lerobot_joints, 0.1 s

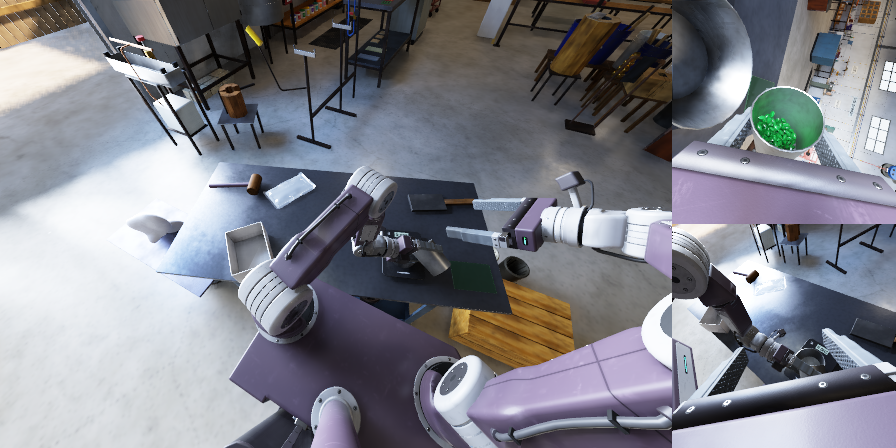R joints 21 8 115 54 70 65, 411 -107 1218, 25 72 -65, 93 -36 -3, 110. L joints -16 72 114 135 74 84, 459 -107 934, 45 -83 -34, 14 -31 94, 81. Torso joints 752. Camera 5 31 1651, 49 25 -84, 45 -89 0
{"right_j1.pos": 20.6, "right_j2.pos": 8.0, "right_j3.pos": 114.8, "right_j4.pos": 54.0, "right_j5.pos": 70.0, "right_j6.pos": 65.2, "right_grip.pos": 100, "left_j1.pos": -15.6, "left_j2.pos": 71.6, "left_j3.pos": 113.8, "left_j4.pos": 135.2, "left_j5.pos": 73.9, "left_j6.pos": 84.5, "left_grip.pos": 74, "t1.pos": 751.7}

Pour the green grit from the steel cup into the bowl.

{"right_j1.pos": 20.6, "right_j2.pos": 8.0, "right_j3.pos": 114.8, "right_j4.pos": 53.9, "right_j5.pos": 70.0, "right_j6.pos": 65.2, "right_grip.pos": 100, "left_j1.pos": -13.3, "left_j2.pos": 75.6, "left_j3.pos": 110.6, "left_j4.pos": 132.3, "left_j5.pos": 79.1, "left_j6.pos": 90.2, "left_grip.pos": 64, "t1.pos": 751.7}
